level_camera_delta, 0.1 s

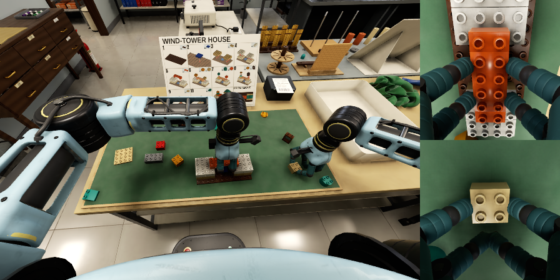R 322 501 251, 0 100 0, -25 0 97, 24, tips 18 -20 129, 19 20 131, -19 3 130, -19 -6 130. L 45 455 245, 0 100 3, 8 3 -100, 24, tips 19 20 130, 19 -21 131, -19 -20 131, -19 21 130. Base. Head -4 54. Camera 531, 0 81 59, 100 0 0

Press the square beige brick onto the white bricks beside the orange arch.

R500494500500500500485t500530484i500454468m500459461r500540464 L501500500500500500486t500493498i500514494m500514493r500488495 B500500500
